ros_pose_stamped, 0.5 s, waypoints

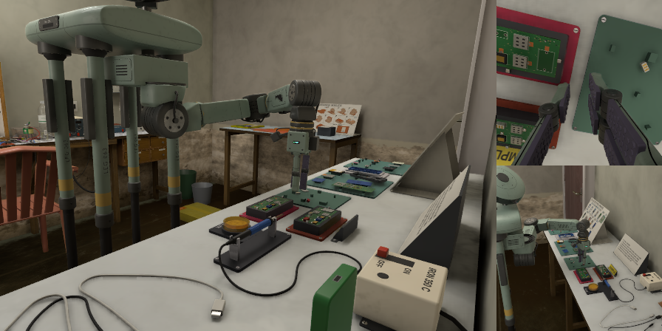R 612 138 60, -1 -1 -100, -20 98 -1, 22. Base. Camera 999 -647 289, -57 80 -21, 81 58 3
pose: {position: {x: 0.6122, y: 0.1376, z: 0.0601}, orientation: {x: 0.101, y: -0.995, z: 0.004, w: 0.006}}
gripper: {position: 0.0220}
base: {forward: 0.0000, left: 0.0000, turn_left: 0.000}

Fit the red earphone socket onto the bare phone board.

pose: {position: {x: 0.6322, y: 0.1809, z: 0.0366}, orientation: {x: 0.158, y: -0.988, z: 0.001, w: 0.001}}
base: {forward: 0.0000, left: 0.0001, turn_left: 0.000}
